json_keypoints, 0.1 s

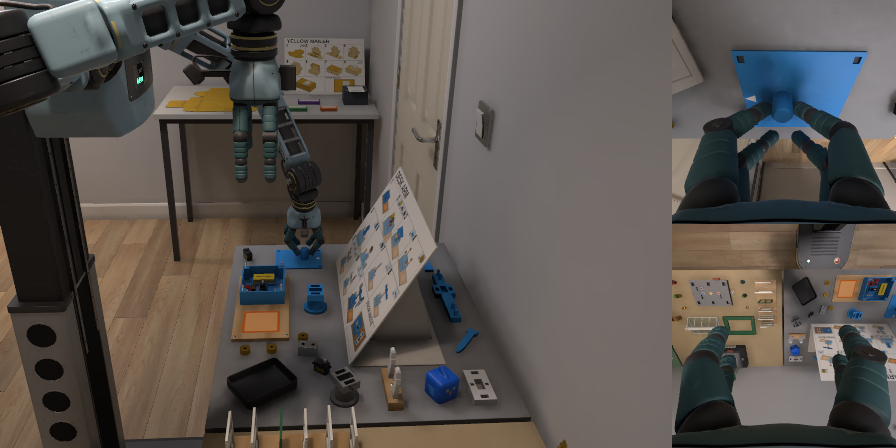R 343 -337 1292, 0 0 -100, 0 100 0, 112, tips 19 -66 131, 19 66 131, -19 66 131, -19 -66 131. L 418 273 833, 0 26 -97, -100 1 0, 19, tips 19 16 132, 19 -19 132, -19 -14 132, -19 17 131. Base. Camera 387 -1146 1572, 7 90 -43, 100 -7 2
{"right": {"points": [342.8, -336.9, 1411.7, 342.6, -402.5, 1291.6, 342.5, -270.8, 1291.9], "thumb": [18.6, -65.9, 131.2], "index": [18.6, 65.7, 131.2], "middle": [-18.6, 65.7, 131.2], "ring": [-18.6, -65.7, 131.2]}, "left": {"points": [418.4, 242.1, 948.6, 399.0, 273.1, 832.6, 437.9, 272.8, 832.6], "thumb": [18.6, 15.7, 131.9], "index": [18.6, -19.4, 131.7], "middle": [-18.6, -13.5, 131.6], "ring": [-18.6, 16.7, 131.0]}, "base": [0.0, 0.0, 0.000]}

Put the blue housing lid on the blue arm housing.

{"right": {"points": [343.0, -337.0, 1411.7, 342.9, -402.5, 1291.5, 342.8, -270.8, 1291.9]}, "left": {"points": [418.6, 242.1, 948.2, 399.3, 273.1, 832.3, 438.0, 272.8, 832.2], "thumb": [18.6, 16.0, 130.6], "index": [18.6, -19.5, 130.4], "middle": [-18.6, -7.5, 130.6], "ring": [-18.6, 11.7, 131.0]}, "base": [-0.1, 0.0, 0.000]}
